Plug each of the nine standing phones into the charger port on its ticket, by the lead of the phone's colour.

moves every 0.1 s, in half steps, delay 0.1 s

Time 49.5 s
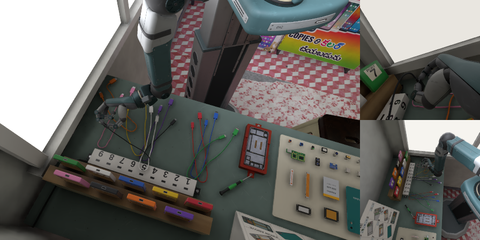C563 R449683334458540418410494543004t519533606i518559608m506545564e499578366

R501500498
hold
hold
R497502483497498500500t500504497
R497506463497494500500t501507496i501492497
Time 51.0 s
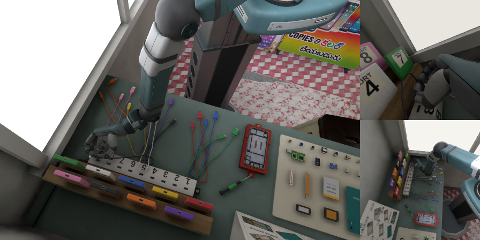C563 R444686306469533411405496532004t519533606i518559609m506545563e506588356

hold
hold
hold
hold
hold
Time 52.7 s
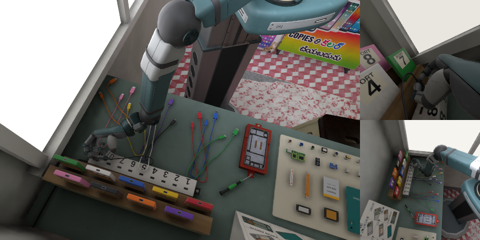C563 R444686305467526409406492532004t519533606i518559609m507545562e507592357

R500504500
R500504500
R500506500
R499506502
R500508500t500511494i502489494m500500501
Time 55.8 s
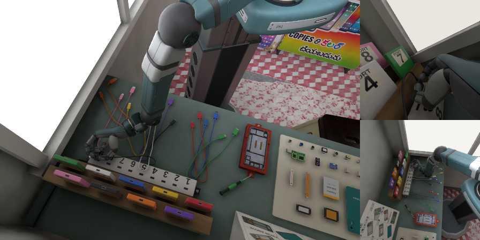C563 R444688306467526409406492532004t518533606i518559609m507545562e508594357

R500508500
R500508500t500512493i502488493m500500501
R502508501t501514492i503486491
R502510501t500516491i503484490
R500510500t501517490i504483489
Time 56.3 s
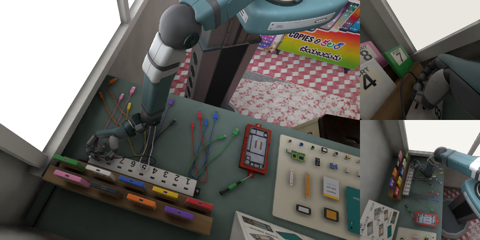C563 R444689306467526409406492532004t519533606i519559609m506545563e508596357

R501510498t501519488i504481487
Rt501520488
hold
hold
hold
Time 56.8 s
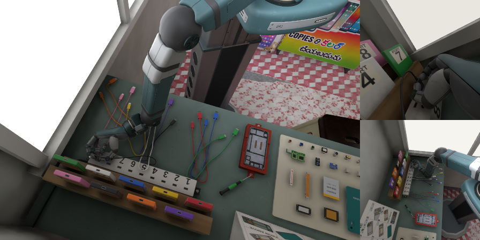C563 R444690306467526409406492532004t520533606i518559609m506545563e508596357

R502502501t500516491i503485491
R500500500t500506497i501494497
Rt500499500i500501500
Rt500497501i499503500
Rt500497501
Rt500498500
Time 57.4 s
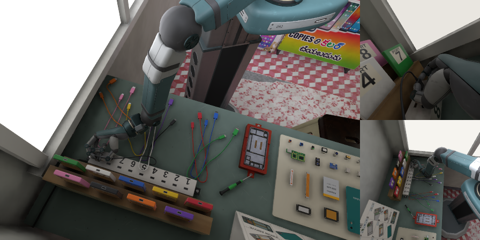C563 R444690306467526409406492532007t520531607i518561609m506545563e508596357

R500498500498500499500t500499499i500503499m500500501
R500490500498500496500t499500499m500499505
R500484500499500492500m500500506
R501480498497502490500t499500500i499500500m500500506
R501482498497502490500t499500500i500499500m500500506
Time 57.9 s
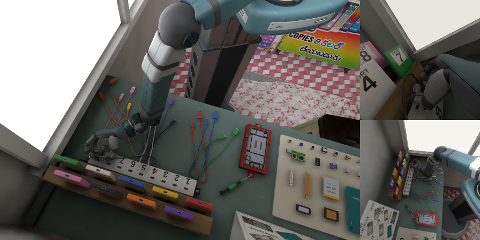C563 R444687306467526409406496533009t519530606i518564608m506545568e507591356

R501488498497500493500m500499505
Rm500500502
R500500500500500500500m500500502
Rt499505500i500495500
hold
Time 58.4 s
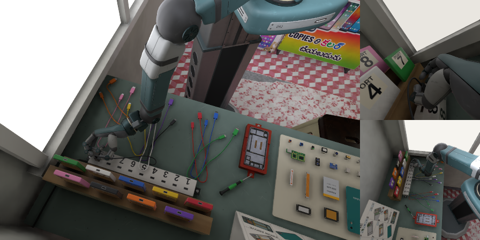C563 R444685306468526409406500533007t518531606i518562608m507544574e507589356

Rt500504500i501495500
Rt500502500i501495500
Ri500495500
Rt500502500i500495500
Rt500502500i500495499
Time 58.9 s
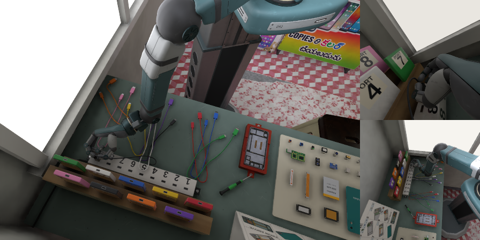C563 R444685306468526409406500533000t517536606i519555608m507544574e507589356

Rt500503500i500498499
Rt500503500i500500499
Rt501502499i501496498
R498502499t501507495i502490494m500500497
R497504498t502513492i503485491
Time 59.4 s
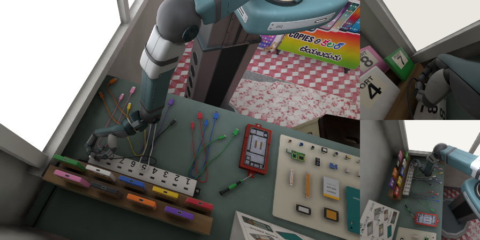C563 R444686306468526409406500533000t518538606i520552607m507544573e507589356

R498506496t502514491i503485490m500500497
R500508497m500500497
R500512500m500500497
R502516501m500500497
R502518501m500500497
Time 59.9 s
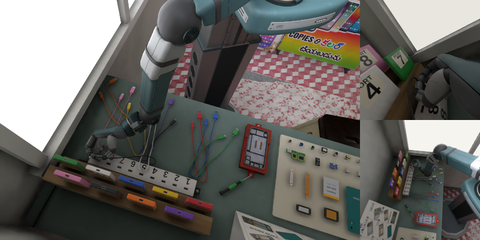C563 R444686305468526409406500533000t518538605i519551607m507544568e507591356

R502518501m500500497
R503520502
Rt501514492m500500497
hold
hold
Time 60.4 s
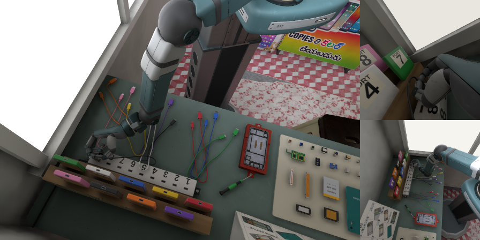C563 R444687305468525409406499533000t520538605i519551607m507544564e507592356

Rm500501498
R504512501t500512494i503488492m500501500
R504504501t499506497i501496496m500499504
R504500501t498498501i499506500m499498510
Rt498495502i499509501m499499506
R502502501t498494502i499509501m500500503
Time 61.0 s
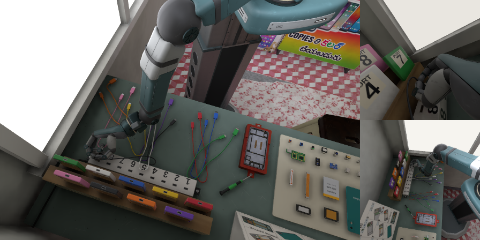C563 R444686305468526409406500533000t519538605i519555607m506543570e507590356

Rt499495501m500500502
Rt500498500i500501500m500500502
R503496512500502500500m500500502
R512492535500504500500m500500502
R516484560504506501500
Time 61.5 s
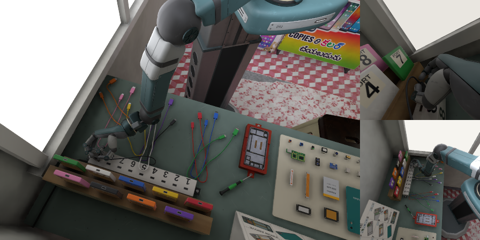C563 R445686307467526409406500534005t518533606i518561608m506543573e506589357

R520478578512508501500
R519474587516510499500
R519474587518510498500
R517472589520510500500t500494501i499506500
R515474589520510500500
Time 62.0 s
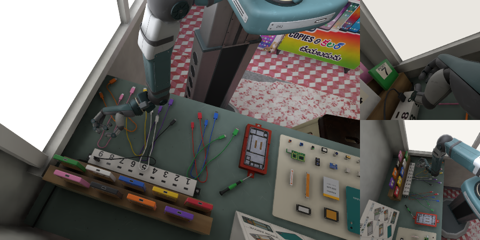C563 R449680329460538416409496542005t518532606i518561608m506543574e499575365

R513478591521510498500t500496500
R516482590522510496500
R516486590521510495500
R515492592521512495500
R515498592521512495500
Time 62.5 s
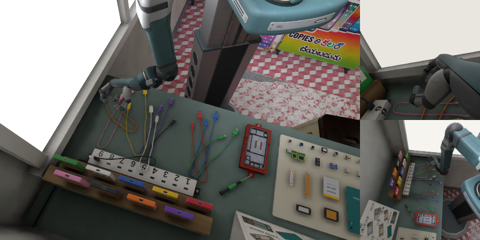C563 R453676354454554430413489549013t518527607i517567608m506543574e495565378

R515504592522512494500
R514506594520512492500
R514508594519512491500
R513508581517510493500
R511508564513508495500
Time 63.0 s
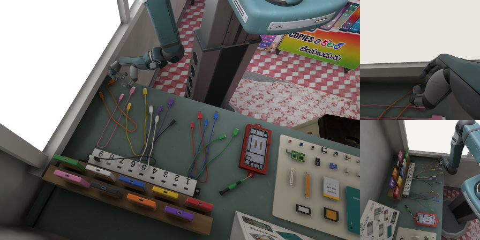C563 R457678379451569446418485556013t518527607i517567608m506543574e492561393

R505504541508506496500
R502502518
hold
hold
hold
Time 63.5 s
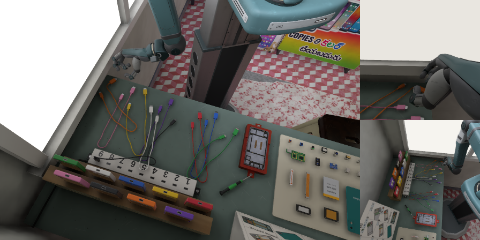C563 R458679387451573452420484558013t518527607i517567608m506543574e492560397

B504500497
B517500489
R501500498 B532499480
B542499473
R502500497 B541499474
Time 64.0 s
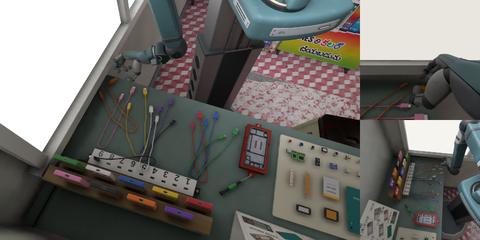C563 R460679381449573454423484562013t518527607i517567608m506543574e494560390

B532499481
B515500491
hold
hold
hold
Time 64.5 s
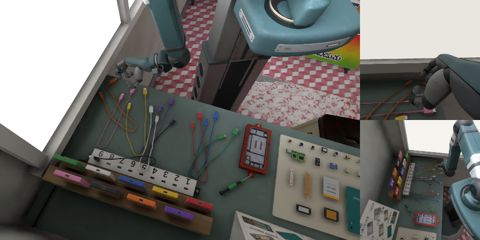C563 R461679378447573456425485565013t518527607i517567608m506543574e495560385

hold
hold
hold
R504508505508496495500
R511516509516492489500
